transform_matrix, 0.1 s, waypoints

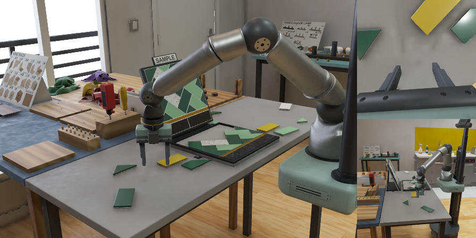R 446 420 58, 0 -1 -100, -74 -68 0, 65. Base. Camera -406 1235 581, 64 -70 -31, -74 -67 -3
matrix: 0.676 -0.736 0.003 0.446 -0.736 -0.676 -0.006 0.420 0.006 0.002 -1.000 0.058; gripper: 0.065
base: 0.000 0.000 0.000

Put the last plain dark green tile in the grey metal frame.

matrix: 0.693 -0.721 -0.001 0.436 -0.721 -0.693 0.002 0.477 -0.002 -0.001 -1.000 0.058
